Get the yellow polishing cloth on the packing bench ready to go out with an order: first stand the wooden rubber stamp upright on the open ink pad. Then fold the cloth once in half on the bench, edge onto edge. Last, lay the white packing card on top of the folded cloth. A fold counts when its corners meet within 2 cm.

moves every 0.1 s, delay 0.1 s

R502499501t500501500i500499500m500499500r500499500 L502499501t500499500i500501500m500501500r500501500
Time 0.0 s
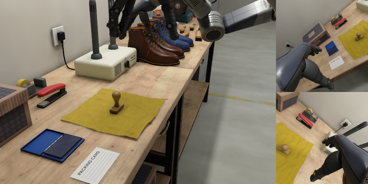C526 R499557477500600500408500538096t515488623i521606624m504606625r487607622l472604602e574553505 L504529379500600500592500462096t515512623i521394624m504394625r487393622l472396602e569528326

R503499502t500509501i500491501m500491500r500491500l500493504 L500502505t500491501i500509501m500509500r500509500l500507504
R504500505t500511501i500487501m500488500r500488500l500491505 L498507512t500489501i500513501m500512500r500512500l500509505
R505501508t500515501i500486501m500488500r500488500l501491504 L495514522t500485501i500514501m500512500r500512500l500509504
R506501511t500513500i500488500m500488500r500488500l501490504 L492520532t500487500i500512500m500512500r500512500l501510504
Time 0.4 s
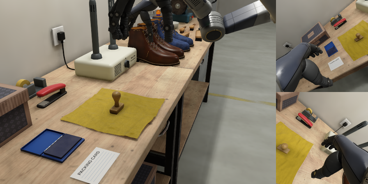C526 R500557479500600500408500538080t515499624i521593626m504595625r488595622l472596607e574554506 L503533384500600500592500462080t515501624i521407625m504405625r488405622l472404607e567530328

R508501514t500513500i500489500m500488500r500488500l500492503 L490524538t500487500i500512500m500512500r500512500l501508503
R509501516t500511500i500489500m500488500r500488500l500490502 L489526541t500494500i500509500m500512500r500511500l500510502e479504514
R510501516t500506500i500495500m500495500r500495500l500494500 L488527542t500494500i500505500m500505500r500505500l500506501
R510501516t500504500i500496500m500495500r500495500l500496500 L489527541t500499500i500501500m500499500r500504500l500505500
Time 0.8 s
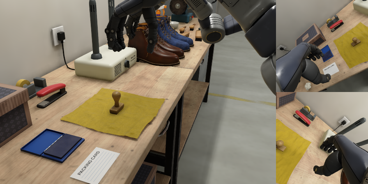C526 R504557485500600500408500538053t515513624i521580626m504582625r488582622l473584610e577556511 L497545402501600500592499462056t515489624i521419626m504418625r488417622l472416610e557532334

R509500514m500499500l500497500 L489527541t500491500i500504500m500501500r500502500
R508500512t501512499i500492499m500496499l500497500 L488527542t500499500i500501500m500502500
R506501509t500504500i500497500m500498500 L488527542t500493500i500504500m500504500
R505500507t501512498i500494499m500495499 L489527541t500502500i500498500m500501500e478507526
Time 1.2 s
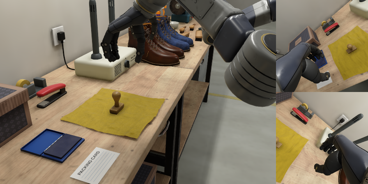C526 R506558490500600500408500538043t516519624i521575625m504579625r488579622l473581609e578558513 L492556418501600500592499462050t515485624i521421626m504419625r488419622l473418610e549535341

R504499504t499495500i500504500m500500501 L489527541t500502500e479504527
L489528541
Rt499492501 L489530539
L490533537
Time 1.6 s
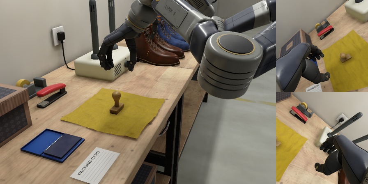C526 R507558491500600500408500538045t515518624i521577625m504578626r488579622l472581609e579559514 L486569436501600500592499462052t515486624i521420626m504419625r488419622l473418610e540538354

L491534533
L493533527e492513524
L495528520e495510518
L497520514
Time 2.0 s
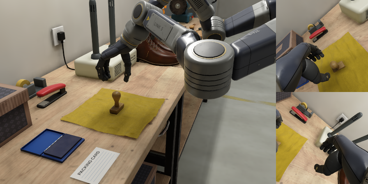C526 R507558491500600500408500538048t515516624i521578625m504578626r488579622l472581609e579559514 L482585450501600500592499462052t515486624i521420626m504419625r488419622l473417610e535545367

L500511508
hold
L501499500
hold
hold
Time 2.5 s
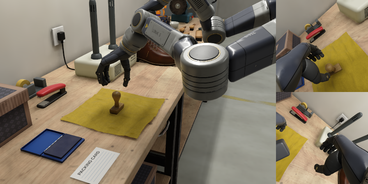C526 R507558491500600500408500538048t515516624i521578625m504578626r488579622l472581609e579559514 L481588452500600500592500462052t515486624i521420626m504419625r488419622l473417610e534547369

R501500501
hold
L502498500
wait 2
L502500501
L502507501
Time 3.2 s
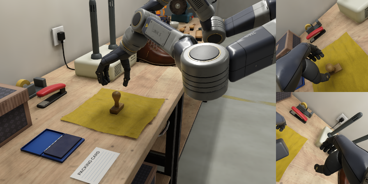C526 R507558492500600500408500538048t515516624i521578625m504578626r488579622l472581609e579559514 L481588452500600500592500462052t515486624i521420626m504419625r488419622l473417610e534547369

L502515501
L501519500
L501520500t500496500i500504500m500504500r500504500l500502500
L501517500t500495500i500505500m500505500r500505500l500503500e502506500
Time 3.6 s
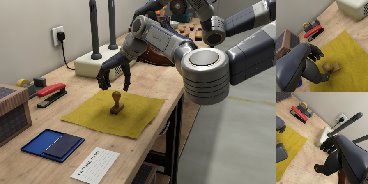C526 R507558492500600500408500538048t515516624i521578625m504578626r488579622l472581609e579559514 L481595452500600500592500462052t515486624i521420626m504419625r488419622l473418610e536551369

L502513500t500498500i500501500m500501500l500504500
L502507500t500492499i500504499m500502499
Lt500498500i500502500m500501500
Lt500492499i500506500m500503500
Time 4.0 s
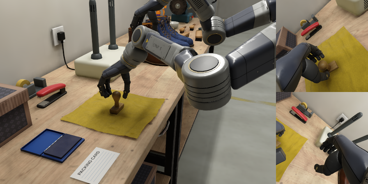C526 R507558492500600500408500538048t515516624i521578625m504578626r488579622l472581609e579559514 L482600452500600500592500462042t515480624i521424625m504423625r488424622l473422610e536553369

Lt500499500i500501500m500500501r500504500l500505500
Lt500494499i500504499m500502499r500506500l500506500
Lt500498501i500505500m500505500l500503500
Li500504501r500505500l500503500
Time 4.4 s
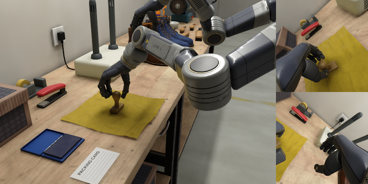C526 R507558492500600500408500538048t515516624i521578625m504578626r488579622l472581609e579559514 L482600452500600500592500462034t515476624i521428625m504425625r488428622l473427610e536553369

Lt500498501i500503501r500505500l500504500
Lt500496500i500505500m500505500r500505500
Lt500495500i500507500m500505500r500505500l500505500
Lt500499500i500502500m500505500r500505500l500505500
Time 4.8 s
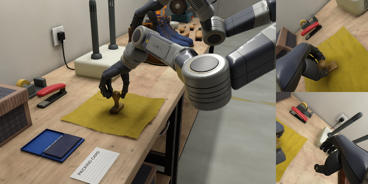C526 R507558492500600500408500538048t515516624i521578625m504578626r488579622l472581609e579559514 L482600452500600500592500462028t515474625i521432626m504430625r488434622l472430610e536553369

Lt500494499i500503499m500500499l500505500
Lt501487496i500505498m500501499
Lt501480494i500509497m500502498
Lm500504498
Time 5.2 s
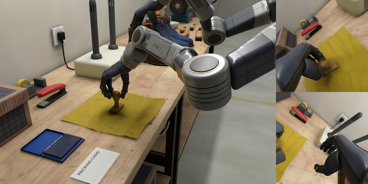C526 R507558492500600500408500538048t515516624i521578625m504578626r488579622l472581609e579559514 L482600452500600500592500462026t515473625i521434626m504431625r488438622l472435610e536553369

L501497500t501484495i499511497m500506498l500501500
L501490500
L501483501
L501481501
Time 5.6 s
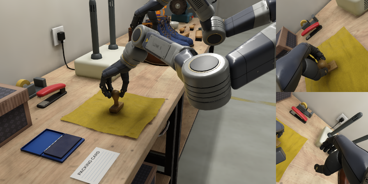C526 R507558492500600500408500538048t515516624i521578625m504578626r488579622l472581609e579559514 L482598452500600500592500462024t515471624i521434626m504431625r488439622l472436610e536552369

L502483501
L502490500
L501496500
hold
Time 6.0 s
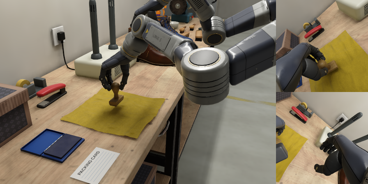C526 R507558492500600500408500538048t515516624i521578625m504578626r488579622l472581609e579559514 L482592453500600500592500462024t515471624i521434626m504431625r488439622l472437610e535549369

hold
L497498493
L493498485
R502499500 L487497476e504497488
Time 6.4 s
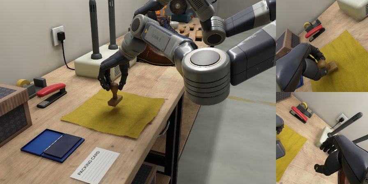C526 R507558492500600500408500538048t515516624i521578625m504578626r488579622l472581609e579559514 L480592449500600500592500462024t515471624i521434626m504431625r488439622l472437610e536549367

L483497469e506495483
L479496464e507497483
L478496461e508499484
L477496460e507498486
